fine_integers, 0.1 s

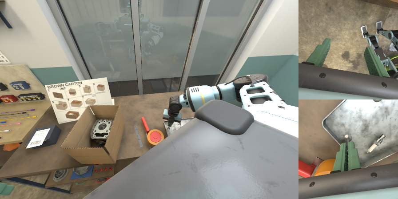R 343 -399 65, 1 1 -100, -78 -62 -2, 4. L 377 295 281, -1 -2 -100, -49 -87 2, 70. Base. Head -35 42. Camera 93 -48 662, 61 -43 -66, -57 -82 0
34264,-39885,6547,-28144,13631,-127,361,37701,29519,28068,30242,-7844,-39,6958,0,0,0,-6098,7265

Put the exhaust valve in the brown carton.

34264,-39885,11947,-28143,13623,-132,481,37657,29543,28118,30244,-7843,-21,6958,-5,-6,3,-6095,7265
